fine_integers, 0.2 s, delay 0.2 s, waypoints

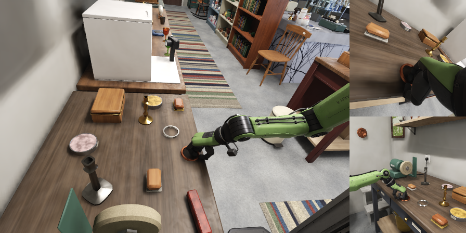R 407 -316 855, 1 0 -100, 87 -49 0, 0, tips 17 35 106, 19 56 107, 6 43 67, -10 40 59. Camera 603 131 1442, -14 -75 -64, -99 10 10
40738,-31637,85495,27081,15924,92,0,1730,3528,10567,1871,5619,10670,646,4346,6694,-1004,4046,5933

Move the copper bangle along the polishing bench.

41247,-31316,87731,27215,15737,7,0,1822,3827,10459,1967,5283,10623,648,4445,6426,-1006,4044,5888
